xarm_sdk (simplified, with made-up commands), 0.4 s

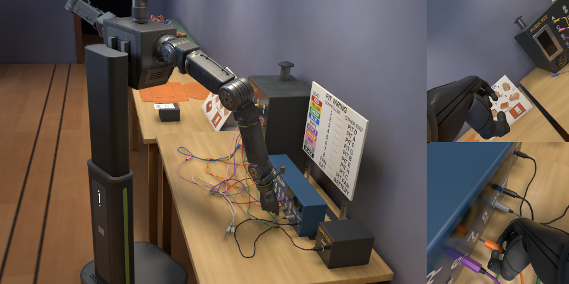R 231 -620 36, 60 27 -75, -39 -73 -57, 3, tips 15 27 90, 15 47 92, 6 38 52, -9 36 47, -19 35 43. L 401 298 353, 29 -17 -94, -82 47 -34, 13, tips 14 -22 90, 14 -58 92, 5 -37 62, -8 -34 55, -18 -33 50. Base. Camera -1005 -1518 994, 64 65 -42, 73 -68 5
right.set_servo_cartesian([230.8, -620.3, 36.3, -143.0, -19.3, -42.0])
right.set_gripper_position(30)
right.move_thumb(15.2, 27.2, 90.1)
right.move_index(15.4, 47.3, 91.7)
right.move_middle(5.5, 37.9, 52.3)
right.move_ring(-8.9, 35.9, 46.7)
right.move_little(-18.5, 35.2, 42.6)
left.set_servo_cartesian([400.6, 297.6, 353.4, -160.4, -0.1, -120.1])
left.set_gripper_position(138)
left.move_thumb(14.3, -21.5, 90.5)
left.move_index(14.3, -57.6, 91.6)
left.move_middle(5.4, -36.7, 62.2)
left.move_ring(-8.0, -34.0, 55.1)
left.move_little(-17.8, -32.9, 50.3)
base.move(0.0, 0.0, 0.0)

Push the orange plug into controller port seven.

right.set_servo_cartesian([233.7, -621.8, 35.2, -142.8, -20.0, -42.0])
right.set_gripper_position(0)
right.move_thumb(15.3, 35.1, 86.3)
right.move_index(16.8, 39.9, 87.5)
right.move_middle(5.5, 37.9, 52.2)
right.move_ring(-9.1, 36.1, 46.4)
right.move_little(-18.2, 35.2, 42.7)
left.set_servo_cartesian([400.7, 297.5, 353.4, -160.4, 0.0, -120.1])
left.set_gripper_position(141)
left.move_thumb(14.4, -21.4, 90.5)
left.move_index(14.3, -57.9, 91.6)
left.move_middle(5.4, -36.4, 62.0)
left.move_ring(-8.0, -33.9, 54.8)
left.move_little(-17.7, -33.0, 50.3)
base.move(0.1, -0.2, 0.0)
